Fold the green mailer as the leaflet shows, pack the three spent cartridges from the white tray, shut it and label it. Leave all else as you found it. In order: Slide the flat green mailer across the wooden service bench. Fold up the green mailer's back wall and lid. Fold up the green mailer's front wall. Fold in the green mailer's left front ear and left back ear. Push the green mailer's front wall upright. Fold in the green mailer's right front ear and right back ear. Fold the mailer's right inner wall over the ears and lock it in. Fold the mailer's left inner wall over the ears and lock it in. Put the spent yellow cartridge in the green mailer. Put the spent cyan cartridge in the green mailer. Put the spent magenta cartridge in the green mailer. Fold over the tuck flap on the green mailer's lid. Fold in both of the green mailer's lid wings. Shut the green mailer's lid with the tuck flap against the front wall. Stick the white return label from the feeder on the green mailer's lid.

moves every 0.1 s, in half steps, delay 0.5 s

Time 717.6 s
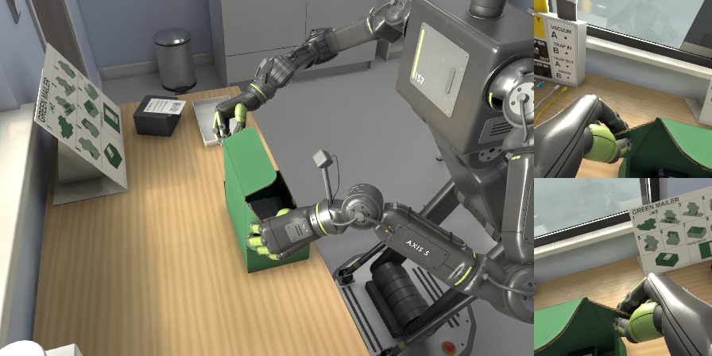C542 R471666469485564425402499519000t515536624i522549625m504550625r486549622l472549609e536653568 L489665401448564557575502566000t515461624i521448626m505447624r487448622l472449609e599662361

R522506479488540484500 L508500529518460494500i499509496l500499500
R524506478487542485500 L509500530520460493500e462518567
R526510474482540486500 L510504535522460496500e469516567
R529514472478536486500 L511508539526464501500
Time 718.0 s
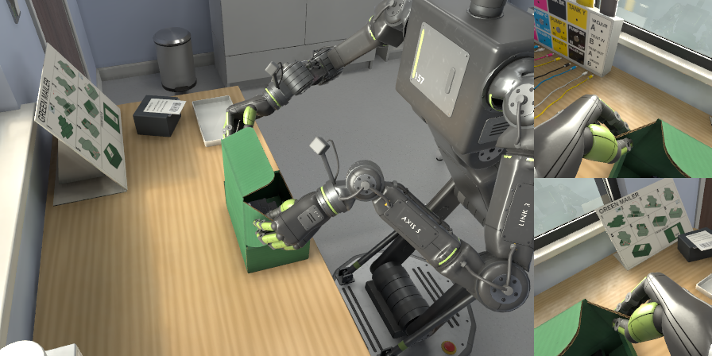C542 R475666467465561428415512551000t515535625i522548625m504549625r486549622l472549609e538666552 L491665404434561543547488588000t515462624i521449626m505447624r487448622l472450609e593673377

R534520475476530488500e527524451 L517514537526470501500
R537528483477522489500e536524471 L523522535524478502500t505481493m500505498r501508496
R540540491484510492500t506523492i498494498m500492497r501490495e558532485 L529534531518490502500
R542550497490500493500e568534503 L535546524t509481493i500510496m500508496r502511495
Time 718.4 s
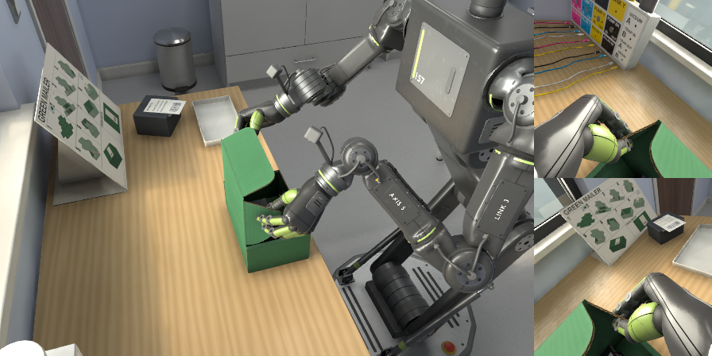C542 R478666465452559435433524571000t515535625i522549625m504550625r487550622l472549609e539671539 L493665408426559531521477595000t514462624i520448625m505447625r487447622l472450609e588677388

R540556501494494492500t509523492r502487494 L534552520509506496500
R531556502497492490500 L528552515509508491500
R517540500497494490500 L515538511
R505520496t506522493i500491497m501490495r502490495 Lt508481494r500509496
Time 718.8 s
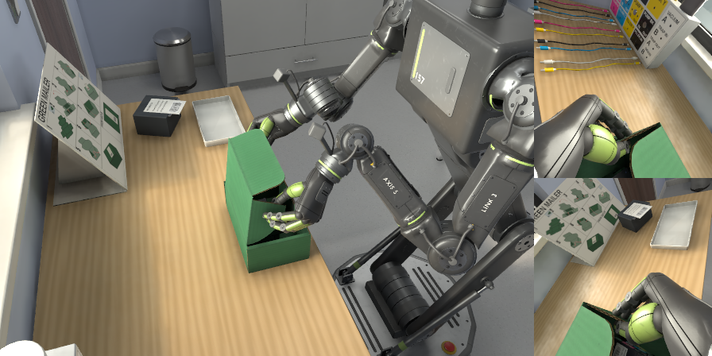C542 R483668463439553441454537581002t511534624i522549625m504554627r487555624l472549609e544676529 L496667413418554519498464593002t511462624i520447626m505443626r487443624l472449609e587680400

hold
Rm501488494r501498499
Rr500502501 Lt509480493
Rt505518494m501489495
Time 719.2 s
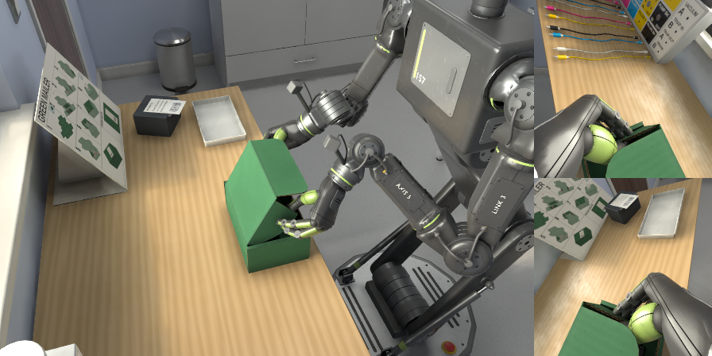C542 R491678464440554441456539581003t514535624i521551626m503555628r486552623l472549609e556682532 L504677415418554520497461592003t513463624i522447626m505443626r488444623l472449609e599684400

R499504496t502508498i499497499m501495498r499500500
R499502496498496497500t500499500i500501500m500501500r500499499l500501500
R499498498t500497500i500503501m500503500r500502499l500503500
R499496498t500496500i500505501m500505500r500504500l500505500
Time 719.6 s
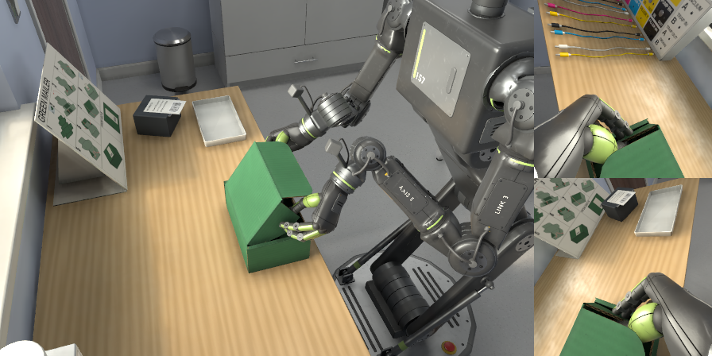C542 R491679464440554441456540581003t514536624i522551626m503556628r488544620l472549609e556682532 L504678416418554520497461592003t514463624i522447626m505443626r487445622l472449609e599684400

R500494500500498500500t501494500i500514500m500510500r499512501l500512500 Lt505481493m500508496
R501492502t501494500i500512498m500506498r498517502l499512500
R500492503t501499500i499513497m501502498r499516501l500507500
R501494504500502503500t500504500i499503499m501498498r501513501l500504500e509504496
R514496509501498502500i499498500m500498499r502506501e528508502
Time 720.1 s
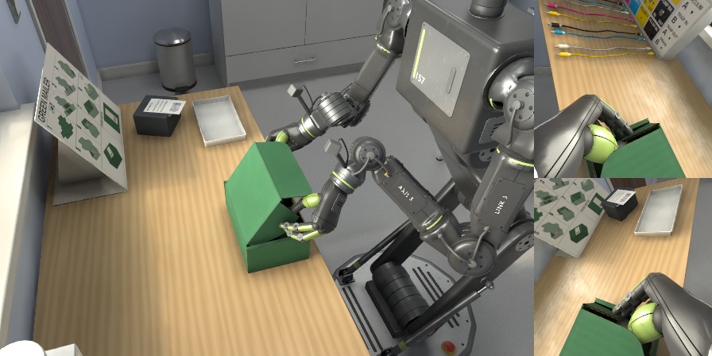C542 R491679464441554440456541580008t514532624i522553626m503558628r488546619l473551609e556682532 L504678416419554520497460592003t516463624i522447626m505444625r487446622l472449609e599684401

R532496517500490500500t500503500i500495501r501498501l500502500e534508520
R544496520500486500500m500499500r500495501e532502541 Lt504482494i499509497
R549496524500482500500e530498555
R533494533500468500500r500498500e518482586
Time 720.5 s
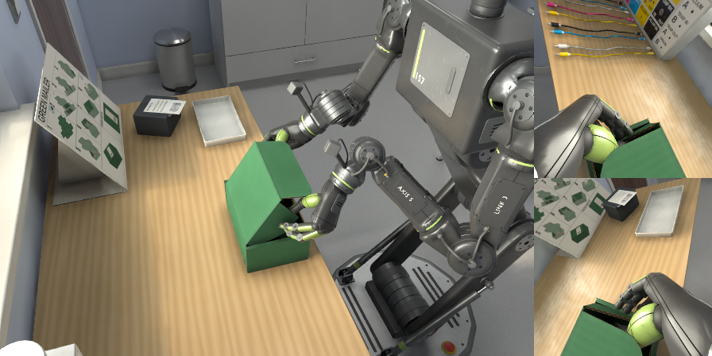C542 R491678465441554440456541580022t515527624i522565625m504564626r486562621l472562609e556681532 L504678416419554521497460592002t517463624i522447626m505444625r487446622l472449609e599684400

R512492543500452500500e501458625
R493486559500444500500t501504499e489424656 Lt503480493i499504498
R484480571500444500500t501508499e487392667 Lm500507497r501501500
R489482550498460501500t500508498e493410616
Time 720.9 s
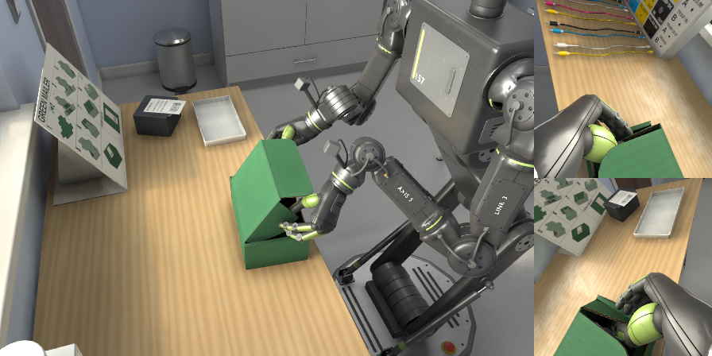C542 R497677468444554437451540578016t515531624i521563626m504562625r488565622l472564609e562683536 L504678416419554522497460591002t517463624i521448626m504445625r487446622l472449609e599684400

R496488518t500502500 Li499507497m500509496
Rt499499500
hold
hold
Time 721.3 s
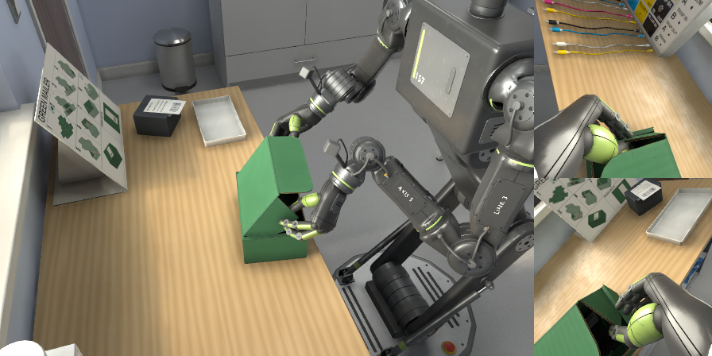C542 R502676476467555423429540559021t515526625i521562626m504562625r488563622l472564609e563674560 L504678416419555522498459591002t516464625i521450625m505444625r487450620l472449609e599684401

hold
R500500500
R500500500 Lt502481494i500506498
hold
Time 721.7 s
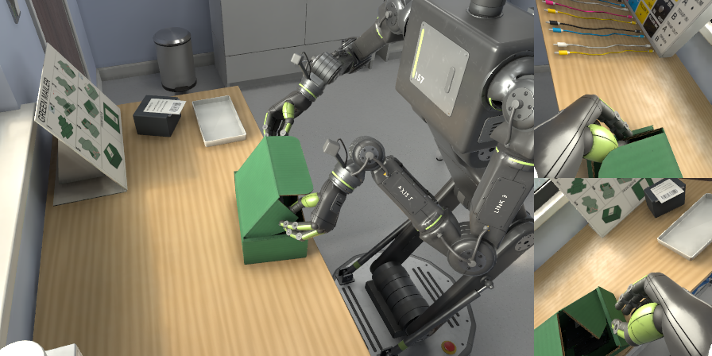C542 R501674482481554418420540545014t515533624i521562626m504562625r488563622l472564609e562663575 L504678416419555522497459591001t517463624i521449625m504444625r488450621l472449609e599684400

hold
hold
R494480502516480501500t500496500i500503500m500503500r500503500l500503500
R489460505531458505500t500484500i500515500m500515500r500514500l500513500 Lt501482493i499507497m500511495
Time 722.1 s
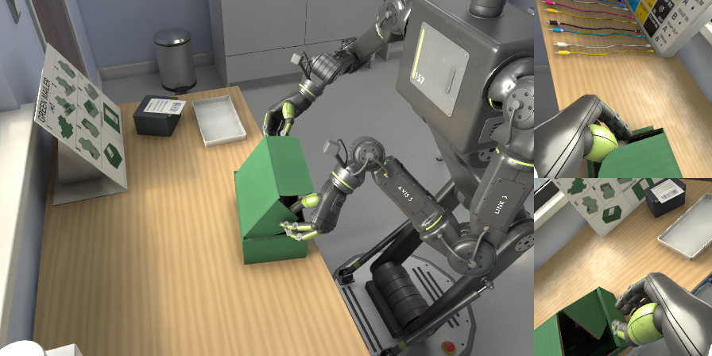C542 R501674482481554418420540545015t515532624i521562626m504562625r488563622l472564609e562663575 L504678416419555522497459591001t517463624i521449625m504444625r488450621l472449609e599684400

R485452506536450506500t500473500i500525500m500522500r500526500l499525500
R484452502538452505500t500469500i500530500m500525501r500526501l497528497
R485450496536452506500t500479500m500521500r500518500l500519496
R484452492535450504500m500513499r500511499
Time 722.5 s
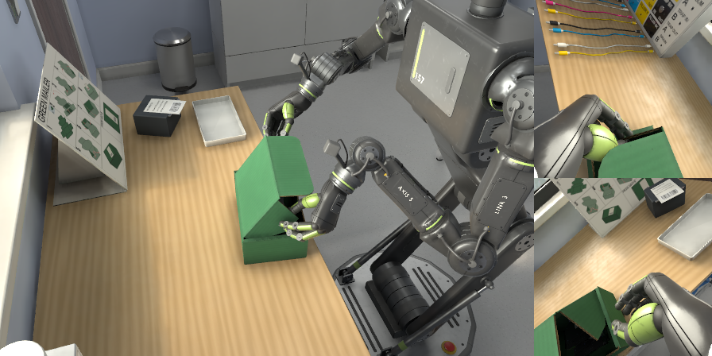C542 R501674482481554418420540545015t515532624i521562626m504562625r488563622l472564609e562663575 L504678416419555522497459591001t517462625i521449626m504444625r488450621l472449609e599684400

R482452488535450504500
R481450484535452504500m500502500
R478448466532458499500l500502499
R477446440526466491500 Lt500482493m501511494r500500501
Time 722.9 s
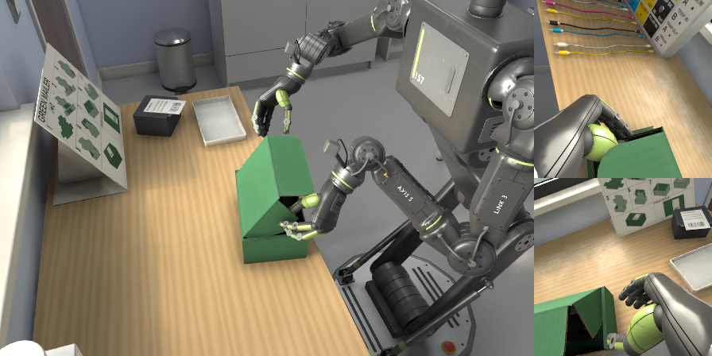C542 R498665484506575434406526521072t515502625i521591626m504587626r488590623l470593608e542648577 L504678416419555522497459591001t517462625i521449625m504444625r488450621l472449609e599684400

R478444400524470485500
R481448371524474485500e408422359
R494466369521480488500e432402381 Lr500501499
R506490382516486491500e459414402
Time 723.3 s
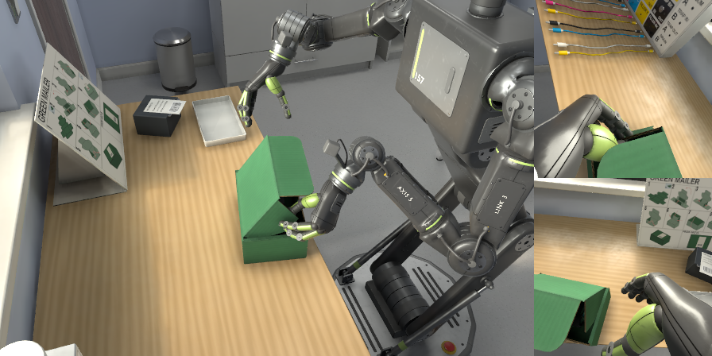C542 R494655483523590462403522492085t515497625i521597626m504597625r488597622l472596606e525641565 L504678416419555522497459591001t517462625i521449625m504444625r488450621l472449609e599684400

R516522392510492493500e479452409
R519546403508496494500e493488411
R517558424506498495500
R513558446505500496500
